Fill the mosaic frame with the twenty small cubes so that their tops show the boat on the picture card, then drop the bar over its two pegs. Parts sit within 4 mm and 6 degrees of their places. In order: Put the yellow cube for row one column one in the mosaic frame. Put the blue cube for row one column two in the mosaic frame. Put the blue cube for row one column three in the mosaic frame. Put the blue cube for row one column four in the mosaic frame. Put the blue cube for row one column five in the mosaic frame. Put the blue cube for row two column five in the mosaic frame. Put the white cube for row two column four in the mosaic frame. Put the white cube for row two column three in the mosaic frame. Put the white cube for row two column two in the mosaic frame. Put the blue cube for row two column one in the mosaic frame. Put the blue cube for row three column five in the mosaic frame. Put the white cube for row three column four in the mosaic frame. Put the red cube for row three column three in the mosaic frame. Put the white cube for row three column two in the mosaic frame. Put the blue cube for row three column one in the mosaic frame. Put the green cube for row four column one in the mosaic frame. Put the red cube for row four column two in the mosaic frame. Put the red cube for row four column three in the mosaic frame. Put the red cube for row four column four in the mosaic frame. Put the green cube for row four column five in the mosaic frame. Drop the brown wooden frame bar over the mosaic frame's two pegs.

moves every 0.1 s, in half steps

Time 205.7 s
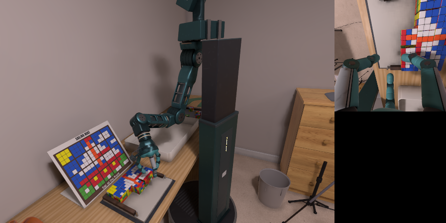C521 R474630413508599491460511591058t500463653i533519653m468518652e508593477

R520460622519524493500
R522484622519524493500
R524494623514524494500
R522496624509524499500
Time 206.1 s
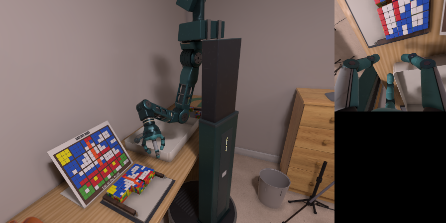C521 R478624439512599501478502597058t500463653i533519653m468518652e515598490

R510498627501520509500
R492500625492514518500
R459496609485502533500
R429492593483490547500
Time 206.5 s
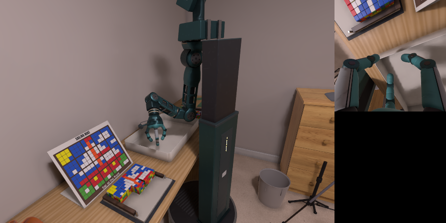C521 R478624463502600496488505599058t500463653i533519653m468518652e529601501

R408488580489480555500
R401486574498476558500
R401486576511474558500
R407488582523476553500
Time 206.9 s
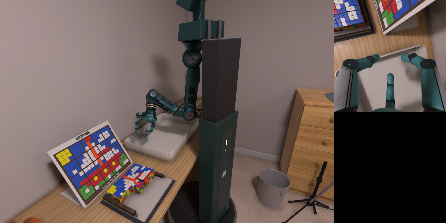C521 R454620482459590487469499595058t500463653i533519653m468518652e529601503

R415488589533478548500
R424488594541478542500
R435490601547480536500
R445492608554484529500
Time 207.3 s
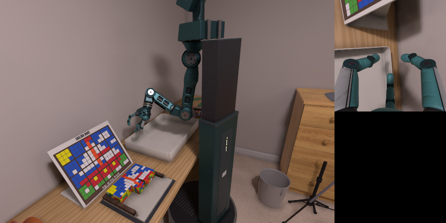C521 R439617500436577500460467586058t500463653i533519653m468518652e524601505

R458494615559488521500
R471494619561490513500
R487494620564492503500
R501496622564494495500
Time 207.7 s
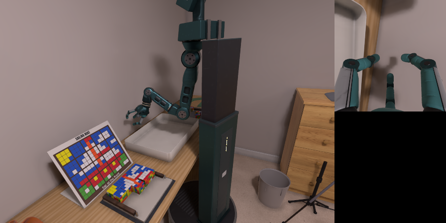C521 R431615529425561526459427554058t500463653i533519653m468518652e521600507

R517498621563496486500
R530498618560496477500
R544498614556496469500
R556498608552496462500
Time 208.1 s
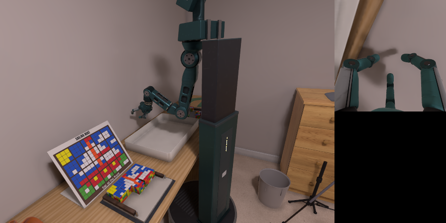C521 R437615556432556548445418517058t500463653i533519653m468518652e520600509

R571500600545494456500
R582502593538494451500
R591502583529492446500
R598502575521490441500
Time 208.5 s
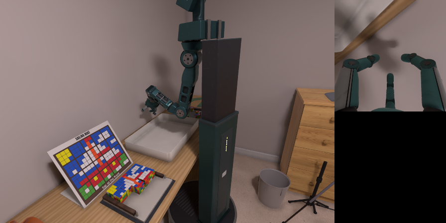C521 R455615576450561561419442492058t500463653i533519653m468518652e521600511

R605504565510486440500
R610504558502484442500
R614504551492482445500
R616506545483482448500
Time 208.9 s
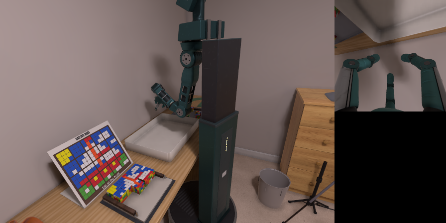C521 R479616589471577556404479479058t500463653i533519653m468518652e522600514

R616506545475482452500
R615506547466484460500
R613504554462488469500
R608504563463494478500
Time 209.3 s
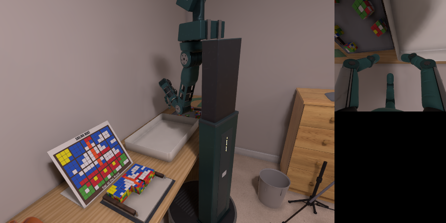C521 R505618598491594533405501469058t500463653i533519653m468518652e522598525

R602504576469500486500
R592502586475506494500
R584498594484512499500
R580498599490516499500
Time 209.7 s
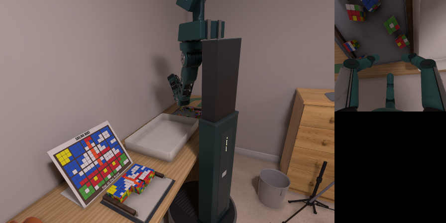C521 R525618616496599514404500472058t500463653i533519653m468518652e525590545

R578498600496518499500
R575498601500518500500
R576500599502518501500
R573500594504518499500
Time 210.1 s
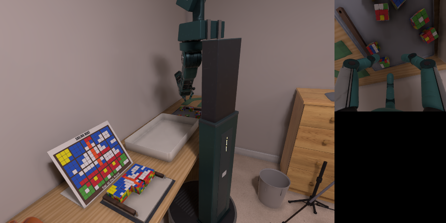C521 R543618637498599510401499485058t500463653i533519653m468518652e531576564

R565500579506516500500
R550500562506514500500
R528500536
R514498517503504499500
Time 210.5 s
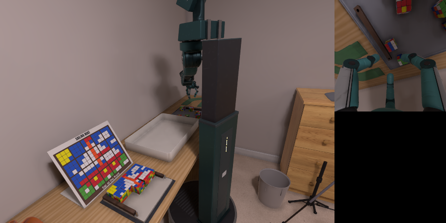C521 R554618650499599513400500495058t500463653i533519653m468518652e536561576

R503500505
hold
R497500501
hold
hold
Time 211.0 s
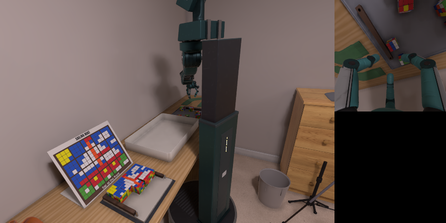C521 R555618651499599513400500496058t500463653i533519653m468518652e536560577

R500508500e501512498
R500524500e501526498
R500540500e501540498
R499548502e500544500
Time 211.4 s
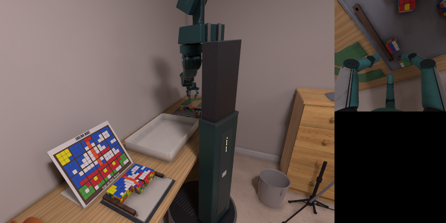C521 R555623651499599514400500495058t500463653i533519653m468518652e536565577

R500556500e500546500
R500552500e500544500
R500546500e501544498
R500542500e501546498
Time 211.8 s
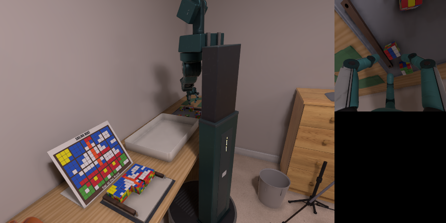C521 R555635651499599514400500495058t500463653i533519653m468518652e536575577

R498538499e501546498
R498526499e501542498
R500510500
R500502500
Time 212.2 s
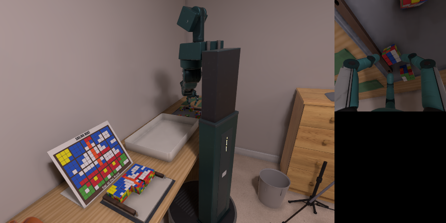C521 R555641651499599513400500495058t500463653i533519653m468518652e536583577

hold
hold
hold
R500520500
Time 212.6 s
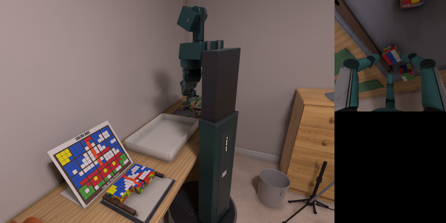C521 R555641651499599514400500496058t500463653i533519653m468518652e536582577

R503538499
R503538499
R500530500t500504500i497498500m502499501
R500520500t500506500i495497500m503498501
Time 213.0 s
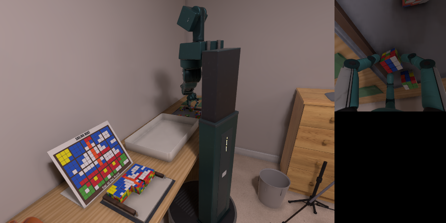C521 R555649651499599513400500495055t500465653i531518653m469518652e537581577

R500510500t500506500m504498501
R500504500t500505500i495497500m505497500
Rt500503499i497498499m504498499
Rt500508497i490495496m510494496
Rt500512495i485491493m516491493
R500500500t500513495i484491493m517490493
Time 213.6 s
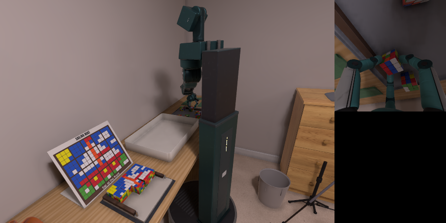C521 R555650651499599514400500496045t500470652i527515652m472516652e537581578

R500492500e501496498
R500478500e501480498
R500462500e501470498
R500450500e499470496
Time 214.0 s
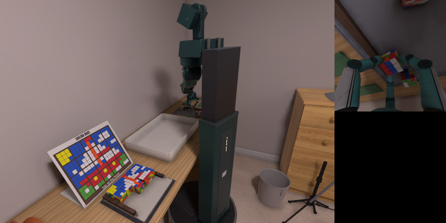C521 R555645652499599514400500495045t500470652i526515652m473516652e537577578

R501458498e501470496
R501464498e501466498
R500468500e501464498
R500468500e500466500
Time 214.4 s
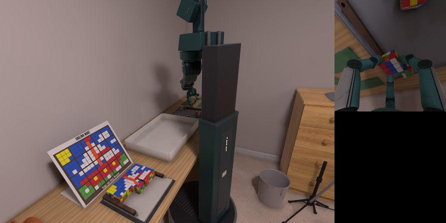C521 R555636651499599514400500496045t500470652i526515652m473516652e537570577

R498468499e501466498
R498466499e501464498
R500464500e501464498
R500464500e501464498
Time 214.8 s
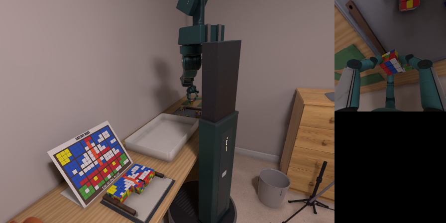C521 R555630651499599514400500495045t500470652i526515652m473516652e536562577

R500466500e501464498
R500466500e501464498
R500470500e500464500
R500484500e500466500
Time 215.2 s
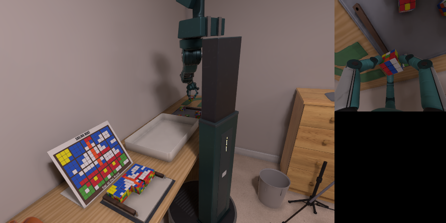C521 R555621651499599514400500495045t500470652i526515652m473516652e537554577

Re500480500
hold
hold
hold
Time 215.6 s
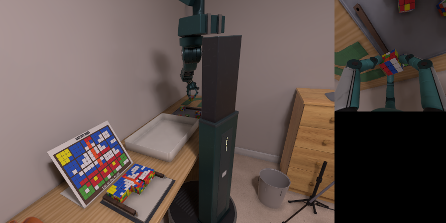C521 R555621651499599514400500495045t500470652i526515652m473516652e537552578

R490498493502498501500
R477498480503496499500
R456500461503494497500
R439498447505492497500
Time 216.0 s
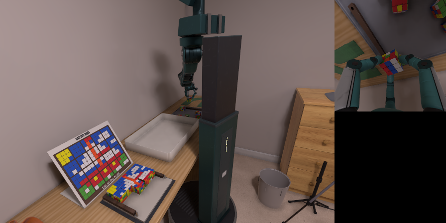C521 R548621646500599516400501492045t500470652i526515652m473516652e534562571

R426498428507490498500m516489493
R415496417508490496500m516489493
R411496409512490495500m516489493
R410496407516492497500t500513495m516489493
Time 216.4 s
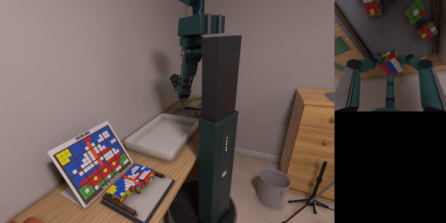C521 R530620627502597524401505485045t500470652i526515652m473516652e526580551

R408496406519494500500m516489493
R405496409522496503500m516489493
R401496414529502507500m516489493
R398494418534508513500m516489493
